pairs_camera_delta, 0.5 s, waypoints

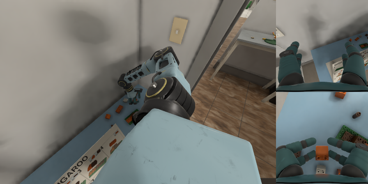R -4 70 806, 40 66 64, -25 75 -62, 22, tips 19 -20 109, 19 19 109, -19 21 110, -19 -21 110. L -435 292 114, -38 -18 91, 88 -37 29, 112, tips 19 66 131, 19 -66 131, -19 -66 131, -19 66 131. Base. Head -67 50. Camera 713, 0 -64 -76

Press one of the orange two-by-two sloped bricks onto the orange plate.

R: position x=-22 y=+34 z=-35 rotation rx=-0.4 ry=+27.8 rz=+33.2 grip=+1 thumb thumb_x=+0 thumb_y=+1 thumb_z=+0 index index_x=+0 index_y=+0 index_z=+0 middle middle_x=+0 middle_y=-12 middle_z=-7 ring ring_x=+0 ring_y=+12 ring_z=-7 | base forward=+0 left=+0 turn_left=+0.0 | head pan=+0.2 tilt=+0.0
